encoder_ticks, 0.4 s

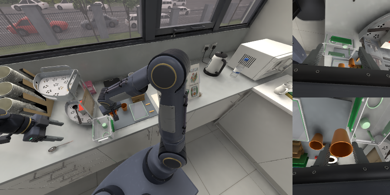R joints -38 26 -13 112 -33 38 49, 451 -71 151, 32 0 -95, 0 100 0, 49. L joints -4 23 -11 91 9 70 -106, 464 202 195, -5 -42 -91, 99 -12 0, 80. Torso joints 585. Base. Head -35 49. Camera 36 -45 696, 54 -38 -75, -58 -81 0
1617,2345,1901,3319,1670,2485,2601,49,2007,2309,1925,3089,2152,2841,838,80,585,0,0,2048,1645,2602

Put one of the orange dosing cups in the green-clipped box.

1460,2429,1901,3292,1673,2523,2817,46,2007,2309,1925,3089,2152,2840,838,80,585,0,0,2048,1645,2602
